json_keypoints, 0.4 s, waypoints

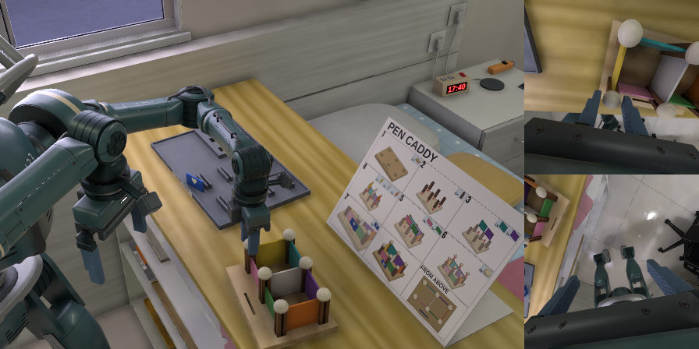R 352 -27 332, 0 0 -100, 0 -100 0, 110. L 438 283 102, -2 -2 -100, 67 -74 0, 34. Base. Camera 799 -563 980, -29 74 -60, 93 37 1
{"right": {"points": [351.7, -27.3, 451.6, 351.7, 37.7, 331.6, 351.6, -92.3, 331.5]}, "left": {"points": [440.6, 285.5, 221.9, 456.4, 263.1, 102.0, 420.1, 303.4, 101.9]}, "base": [0.0, 0.0, 0.000]}

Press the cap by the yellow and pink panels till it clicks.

{"right": {"points": [351.5, -27.4, 451.8, 351.6, 37.7, 331.8, 351.5, -92.3, 331.7]}, "left": {"points": [437.5, 283.6, 242.7, 455.9, 263.3, 122.7, 419.6, 303.5, 122.6]}, "base": [-0.1, 0.0, 0.000]}
